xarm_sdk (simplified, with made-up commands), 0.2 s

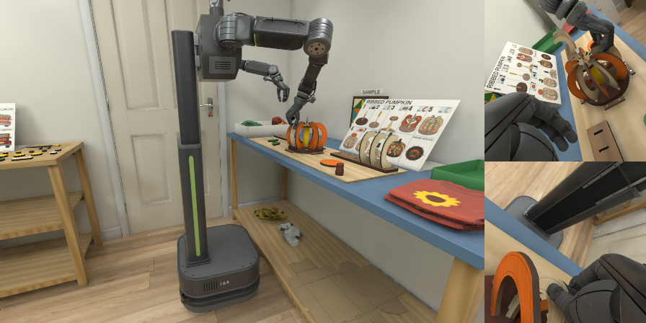R 426 -81 936, 37 16 -91, -91 25 -33, 0, tips 33 52 95, 18 40 103, 4 30 97, -8 36 47, -18 35 43. L 489 217 1061, 0 0 -100, -34 94 0, 18, tips 13 -24 104, 20 -55 106, 6 -54 105, -8 -34 55, -18 -33 50. Base. Camera -157 -1122 1088, 26 92 -28, 96 -28 -1
right.set_servo_cartesian([425.8, -81.5, 935.7, -160.4, 14.1, -100.6])
right.set_gripper_position(0)
right.move_thumb(32.8, 51.9, 95.0)
right.move_index(17.6, 40.3, 103.0)
right.move_middle(4.3, 29.8, 96.5)
right.move_ring(-8.3, 35.9, 46.8)
right.move_little(-18.1, 34.9, 42.7)
left.set_servo_cartesian([489.1, 217.3, 1061.4, -179.9, -0.2, -160.3])
left.set_gripper_position(189)
left.move_thumb(12.8, -24.1, 104.3)
left.move_index(19.8, -54.9, 105.7)
left.move_middle(5.7, -54.5, 105.4)
left.move_ring(-8.4, -34.0, 55.4)
left.move_little(-17.7, -33.2, 49.8)
base.move(0.0, 0.0, 0.0)

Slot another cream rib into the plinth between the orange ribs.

right.set_servo_cartesian([430.5, -81.2, 932.9, -162.9, 13.4, -101.2])
right.move_thumb(19.6, 66.9, 85.7)
right.move_index(15.6, 27.2, 96.0)
right.move_middle(4.3, 29.7, 96.5)
right.move_ring(-8.5, 35.3, 47.4)
right.move_little(-17.8, 34.9, 42.7)
left.set_servo_cartesian([489.3, 217.4, 1061.2, -179.9, -0.3, -160.3])
left.set_gripper_position(195)
left.move_thumb(12.8, -23.9, 104.2)
left.move_middle(5.6, -54.9, 105.4)
left.move_ring(-8.4, -34.6, 55.2)
left.move_little(-17.5, -33.3, 49.8)
base.move(0.0, -0.1, 0.0)
